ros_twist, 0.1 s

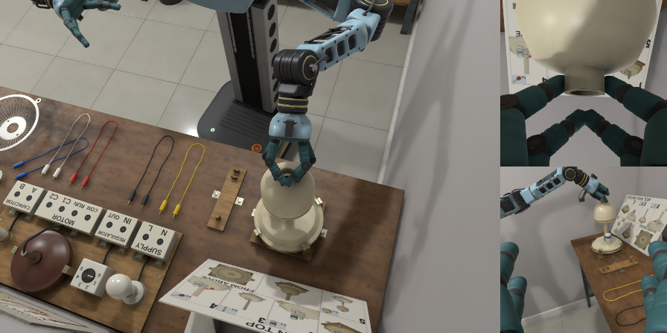R 400 -123 1158, 10 99 -7, 99 -11 -13, 112, tips 19 -66 131, 19 66 131, -19 66 131, -19 -66 131. L 578 508 1120, 73 25 -64, -33 94 -1, 26, tips 19 22 130, 19 -21 131, -19 -3 130, -19 6 130. Base. Camera 883 671 1852, -36 -29 -89, -47 88 -10

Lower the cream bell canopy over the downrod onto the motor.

right_twist: {linear: {x: 0.000, y: 0.000, z: 0.000}, angular: {x: 0.00, y: 0.00, z: 0.00}}
right_gripper: {position: 0.112}
right_thumb: {thumb_x: 0.000, thumb_y: 0.000, thumb_z: 0.000}
right_index: {index_x: 0.000, index_y: 0.000, index_z: 0.000}
right_middle: {middle_x: 0.000, middle_y: 0.000, middle_z: 0.000}
right_ring: {ring_x: 0.000, ring_y: 0.000, ring_z: 0.000}
left_twist: {linear: {x: 0.000, y: -0.002, z: -0.045}, angular: {x: 0.00, y: 0.00, z: 0.00}}
left_gripper: {position: 0.012}
left_thumb: {thumb_x: 0.000, thumb_y: 0.000, thumb_z: 0.000}
left_index: {index_x: 0.000, index_y: 0.000, index_z: 0.000}
left_middle: {middle_x: 0.000, middle_y: 0.000, middle_z: 0.000}
left_ring: {ring_x: 0.000, ring_y: 0.000, ring_z: 0.000}
cmd_vel: {linear: {x: 0.000, y: 0.000}, angular: {z: 0.00}}
